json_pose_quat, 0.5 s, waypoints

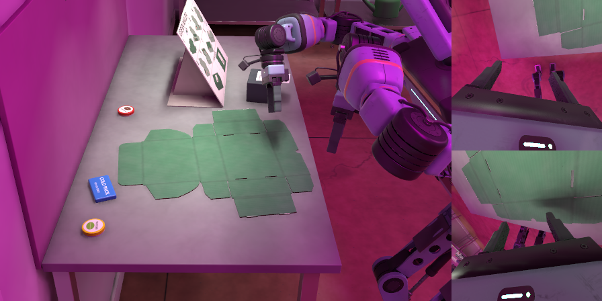R 470 -293 121, -3 51 -86, 4 -86 -51, 73. L 395 76 236, 16 11 -98, -39 -91 -17, 93. Base. Camera 742 1122 888, -8 -84 -54, -100 8 2
{"right": {"position": [0.470, -0.293, 0.121], "rotation": [0.263, -0.965, -0.023, 0.012], "gripper": 0.073}, "left": {"position": [0.395, 0.076, 0.236], "rotation": [0.072, -0.974, 0.203, -0.068], "gripper": 0.093}, "base": [0.000, 0.000, 0.000]}

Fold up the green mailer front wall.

{"right": {"position": [0.537, -0.291, 0.109], "rotation": [0.261, -0.965, -0.025, 0.011], "gripper": 0.000}, "left": {"position": [0.369, -0.006, 0.156], "rotation": [0.163, -0.850, 0.475, -0.157], "gripper": 0.060}}
